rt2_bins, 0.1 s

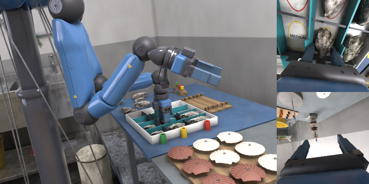R 459 -452 327, 77 -47 -43, 52 85 0, 94. L 419 -13 25, 0 0 -100, 16 -99 0, 52. Base. Camera 104 -1099 501, 18 95 -26, 97 -22 -13

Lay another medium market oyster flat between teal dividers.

0 128 128 128 128 128 128 0 128 128 128 128 128 128 100 128 128 128
